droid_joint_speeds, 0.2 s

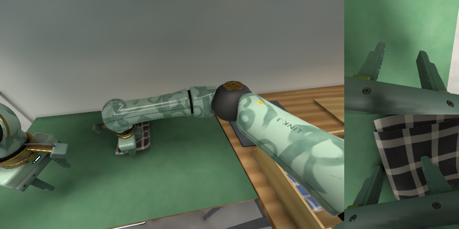R joints 92 -4 -99 79 102 -93 19, 487 89 23, 15 2 -99, 99 7 15, 57. L joints 90 68 -81 136 123 -113 -8, 369 269 112, 1 1 -100, -93 37 0, 49. Torso joints 257. Base. Head -10 46. Camera 180 -14 492, 68 -12 -72, -17 -98 0

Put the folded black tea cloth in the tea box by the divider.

[-0.04, -0.01, -0.01, -0.03, -0.04, 0.03, -0.02, 0.48, 0.00, 0.00, 0.00, 0.00, 0.00, 0.00, 0.00, 0.56, 0.000, 0.000, 0.000, 0.00, 0.00, 0.00]
